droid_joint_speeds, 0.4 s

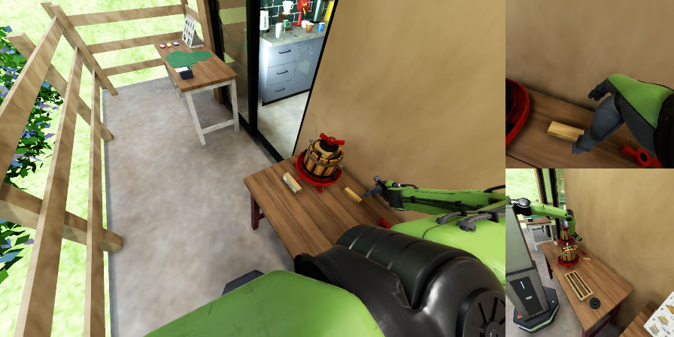R joints -55 78 79 -26 157, 265 -684 128, 36 1 -93, 10 -99 3, 93, tips 15 -7 124, 23 99 126, 6 103 126, -10 40 66. Torso joints 839. Base. Head -23 53. Camera 120 -29 806, 56 -24 -80, -39 -92 0

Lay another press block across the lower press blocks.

[0.70, -0.62, -0.42, 0.26, -0.93, 0.41, 0.000, 0.025, 0.001, 0.000, -0.029, 0.001, 0.000, -0.032, 0.000, 0.000, 0.000, 0.000, 0.000, 0.000, 0.000, 0.000, 0.00, 0.00]
